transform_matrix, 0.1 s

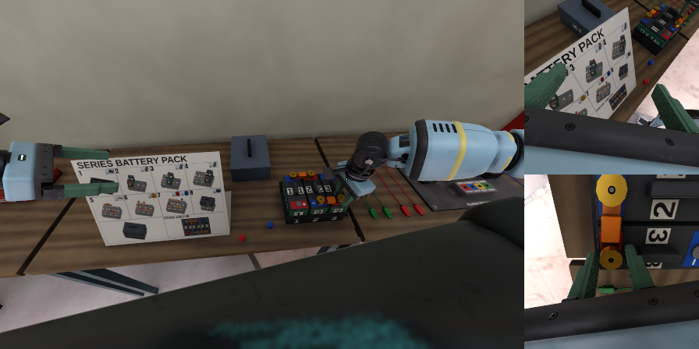R 382 -347 125, 1 0 -100, 100 9 1, 34. L 446 259 334, 36 -74 -57, -90 -43 -1, 110. Base. Camera 121 -17 615, 64 -14 -75, -22 -98 0
right matrix: -0.095 0.995 0.006 0.382 0.995 0.095 -0.004 -0.347 -0.005 0.006 -1.000 0.125; gripper: 0.034
left matrix: 0.243 -0.902 0.356 0.446 -0.518 -0.431 -0.739 0.259 0.820 -0.005 -0.572 0.334; gripper: 0.110
base: 0.000 0.000 0.000

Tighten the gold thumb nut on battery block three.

right matrix: -0.506 0.862 0.008 0.382 0.862 0.506 0.001 -0.347 -0.004 0.008 -1.000 0.125
left matrix: 0.243 -0.902 0.356 0.446 -0.518 -0.431 -0.739 0.259 0.820 -0.005 -0.572 0.335
